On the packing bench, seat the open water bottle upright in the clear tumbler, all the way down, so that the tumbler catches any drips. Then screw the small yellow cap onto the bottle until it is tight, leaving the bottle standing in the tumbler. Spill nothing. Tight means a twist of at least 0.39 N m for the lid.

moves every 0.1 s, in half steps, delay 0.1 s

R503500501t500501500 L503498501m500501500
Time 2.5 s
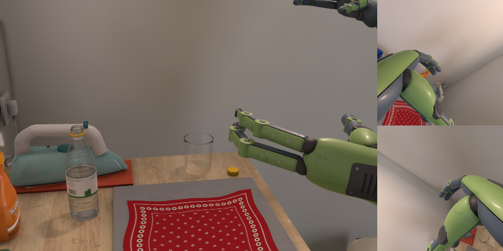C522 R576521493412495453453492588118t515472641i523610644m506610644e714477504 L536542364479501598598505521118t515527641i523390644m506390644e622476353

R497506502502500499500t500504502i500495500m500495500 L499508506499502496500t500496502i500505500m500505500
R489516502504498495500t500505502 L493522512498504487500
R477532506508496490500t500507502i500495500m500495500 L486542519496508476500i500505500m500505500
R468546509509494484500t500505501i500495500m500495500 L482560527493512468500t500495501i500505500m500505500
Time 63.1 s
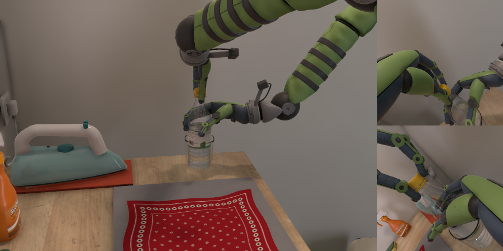C522 R507600497426525437435499576048t515509648i524572644m506572645e629519520 L510578504501594534497534406026t520477648i524436644m505438644e565501395

hold
Lt492475497
hold
L503502501500504500500
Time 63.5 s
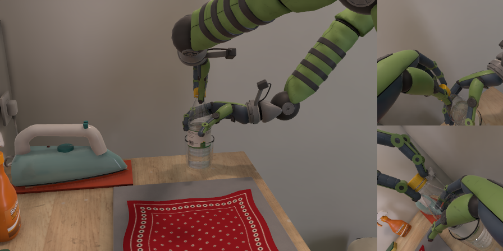C522 R507600497426525437435499576048t515509648i524572644m506572645e629519520 L510578504502594534496534406025t519477648i524436644m505437644e564501395

L503502501500508500500
L502504499500514500500t491475497
L502504499500518500500e487518521
L500504500498518501500
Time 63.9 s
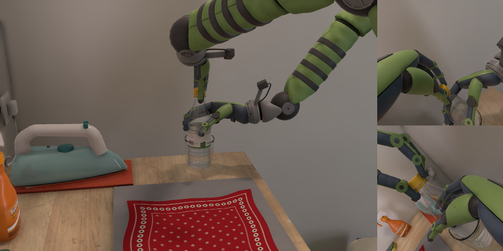C522 R507600497426525437435500576048t515509648i524572644m506572645e629519520 L510578504504594534491534406025t517477647i524438644m505436645e563502396

L500502500498514501500
L500502500
hold
hold
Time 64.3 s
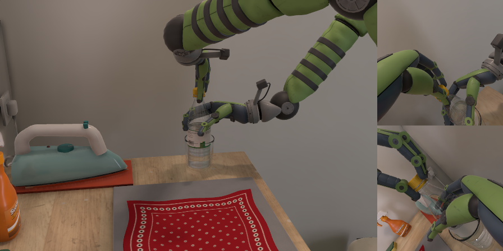C522 R507600497427526437435500576048t516509648i524572644m506572645e629519520 L510578504505594533486534407025t516476647i524438644m505435645e563504398

Lt495491499i500496500m501507499
Lt497475498i500493500m502512497
Li500491500
Lt497478498m501514497
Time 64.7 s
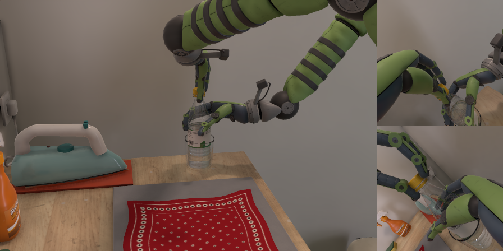C522 R507600498427526437435500576048t516509648i524572644m506572645e629519520 L510578504505594533485534407026t517473647i524432644m505432647e562504398

Lt496482498i499500499m500516496
Lt496482498i500505500m500517495
Li500507500m501517495
hold
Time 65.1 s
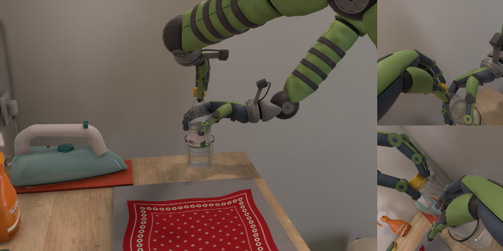C522 R507600498427525437435500576047t516509648i523572644m506572645e629519520 L510578503506594533485534407025t517471647i524430644m505431648e562504398

hold
Lt496481498i499507499
Lt497479498i499510498
Li498512497
Lt497478497i498514495
Rt500517501i497482496m501495499 Lt497483498i498511497m501512497
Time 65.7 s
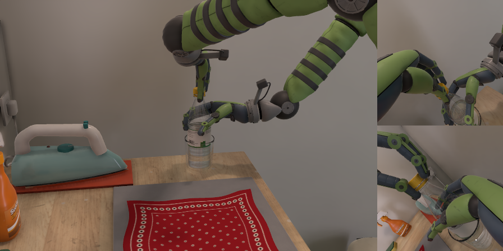C522 R507600498427525437435500576047t516509648i523572644m506572645e629519520 L510578504506594534485534407024t517471647i524433645m506431648e562504398

Lt499494500i500503499m500504499
Lt500499500i500498500m500499500
Lt500500501i500497501m500498500
Rt500516500i498483496 Lt499501500i500497500m500498499
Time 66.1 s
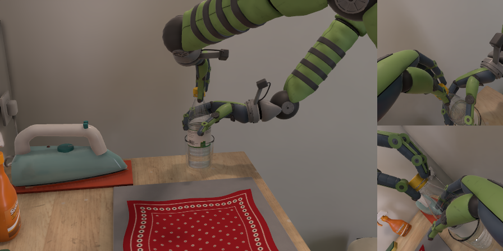C522 R507599498427526437434500576046t515511648i523572644m507571645e629519520 L510578504506594533485534407026t518473647i525433644m506431648e562504398

Lt499501500i500497500m500497499
Lt498507500i500495500m500496499
Lt497517500i499492500m500495498
Lt497523498i499491499m500496497
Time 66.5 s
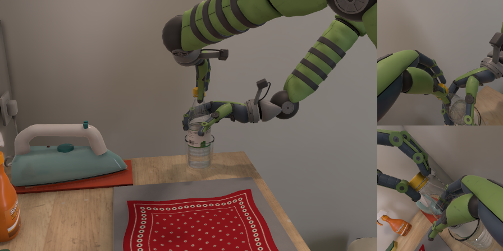C522 R507599498427526436434500575047t515510648i523573643m507571645e629519520 L510578503506594533484534407033t518476647i525428645m506427647e562504398

Lt497518498i499496499m500499497
Lt499505499i499501499
Lt500498500i500504500
Lt501496501i500504500m500501500
